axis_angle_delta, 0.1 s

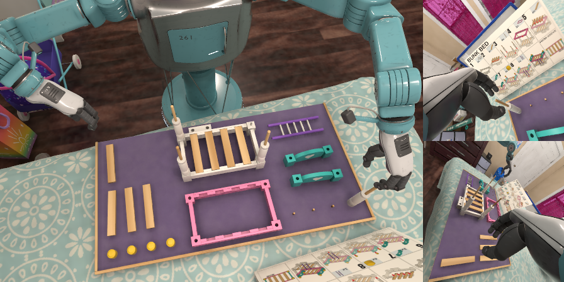R 489 -341 264, 1 0 -100, 54 84 0, 32, tips 15 24 124, 24 70 125, 6 70 125. L 753 332 232, -1 -1 -100, -97 -23 1, 36, tips 15 -21 124, 24 -72 126, 7 -72 125. Base. Camera 916 -65 876, -45 5 -89, 18 98 -3

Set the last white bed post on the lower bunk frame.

right position: 0.0 0.0 0.0; gripper: 3.1; thumb: 0.0 0.0 0.0; index: 0.0 0.0 0.0; middle: 0.0 0.0 0.0
left position: 1.7 2.3 -1.4; rotation: 0.09 -0.02 1.00 5.9; gripper: 3.6; thumb: 0.0 0.1 0.0; index: 0.0 0.0 0.0; middle: 0.0 0.0 0.0
